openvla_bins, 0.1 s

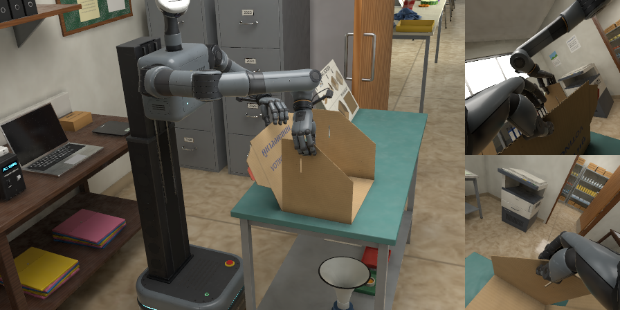R 263 -14 1642, 30 90 30, -41 41 -81, 0, tips 16 41 123, 24 54 124, 6 54 124, -13 53 121. L 153 -114 1857, 16 94 -30, -38 34 86, 43, tips 17 -18 123, 26 -77 125, 6 -77 125, -15 -77 121. Base. Camera 937, -7 -91 -41

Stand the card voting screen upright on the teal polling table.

128 128 128 128 128 128 0 128 128 128 128 128 128 128 128 128 128 128 128 133 128 126 134 116 132 102 128 129 128 128 130 128 128 130 128 128 130 128 128 128 128
